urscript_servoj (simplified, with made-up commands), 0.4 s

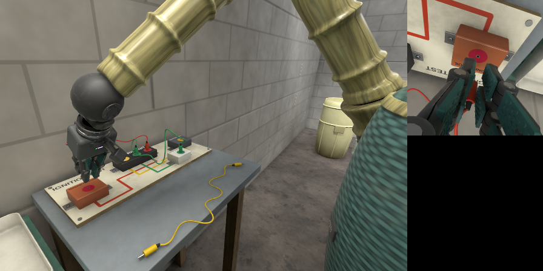R joints 148 -7 38 103 -65 -42 94, 763 116 953, 52 -12 -85, 22 98 0, 12. Torso joints 475. Camera 316 399 1221, 39 -85 -36, -91 -42 2
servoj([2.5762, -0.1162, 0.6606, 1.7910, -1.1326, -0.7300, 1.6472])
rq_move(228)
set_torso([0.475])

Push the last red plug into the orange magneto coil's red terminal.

servoj([2.5730, -0.1213, 0.6566, 1.7914, -1.1351, -0.7243, 1.6524])
rq_move(255)
